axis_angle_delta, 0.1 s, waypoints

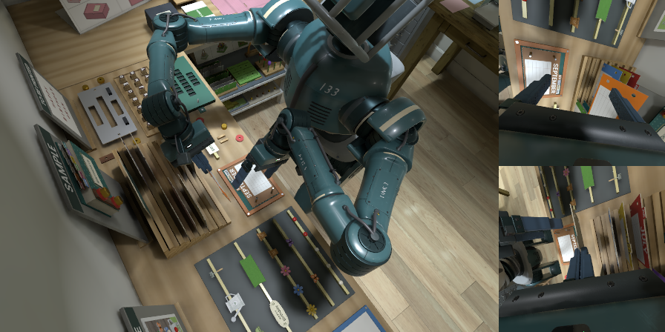R 434 16 229, -27 35 -90, 96 -1 -29, 0. L 330 87 183, 42 0 -91, 91 0 42, 110. Base. Camera 609 367 936, -33 -37 -87, -83 55 9

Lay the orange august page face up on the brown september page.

right position: 1.2 -0.5 0.2; rotation: 0.02 1.00 0.00 20.9
left position: 4.6 -0.6 4.6; rotation: -0.01 -1.00 0.00 11.8
base: 0.0 0.0 0.0
